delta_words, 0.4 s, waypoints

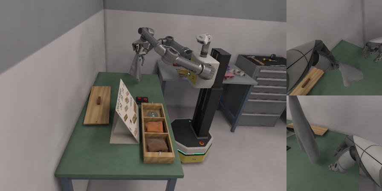R 13 696 1834, 8 86 -51, -99 -1 -16, 17, tips 15 28 134, 16 74 136, 7 47 80, -11 44 71. L -20 515 1668, 4 99 12, 94 0 -33, 0, tips 17 -43 135, 18 -57 136, 7 -48 68, -11 -47 60. Base. Camera 866, 4 51 86, 100 -7 0

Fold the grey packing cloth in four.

R right 10 down 2 away 37 tipaway 9 ccw 2 tipleft 2 open 1t500499500i500501500m500500499r500500500 L left 11 down 2 away 31 tipnear 3 cw 8 tipleft 1 open 1t504469486i505531484m500500500 B500500500
